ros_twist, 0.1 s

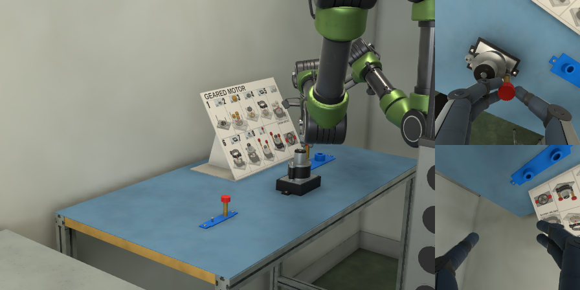R 410 -500 262, 56 -47 -68, 60 80 -7, 89, tips 0 -54 145, 12 53 147, -12 53 147. L 426 -245 141, 0 0 -100, 42 -91 0, 16, tips 0 18 144, 12 -15 146, -12 -16 146. Base. Camera -541 1368 646, 61 -74 -27, -77 -64 1

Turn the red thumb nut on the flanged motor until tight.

right_twist: {linear: {x: 0.000, y: 0.000, z: 0.000}, angular: {x: 0.00, y: 0.00, z: 0.00}}
right_gripper: {position: 0.090}
right_thumb: {thumb_x: 0.000, thumb_y: 0.000, thumb_z: 0.000}
right_index: {index_x: 0.000, index_y: 0.000, index_z: 0.000}
right_middle: {middle_x: 0.000, middle_y: 0.000, middle_z: 0.000}
left_twist: {linear: {x: 0.001, y: -0.003, z: 0.001}, angular: {x: 0.00, y: -0.01, z: -1.74}}
left_gripper: {position: 0.000}
left_thumb: {thumb_x: 0.000, thumb_y: 0.000, thumb_z: 0.000}
left_index: {index_x: 0.000, index_y: 0.000, index_z: 0.000}
left_middle: {middle_x: 0.000, middle_y: 0.000, middle_z: 0.000}
cmd_vel: {linear: {x: 0.000, y: 0.000}, angular: {z: 0.00}}
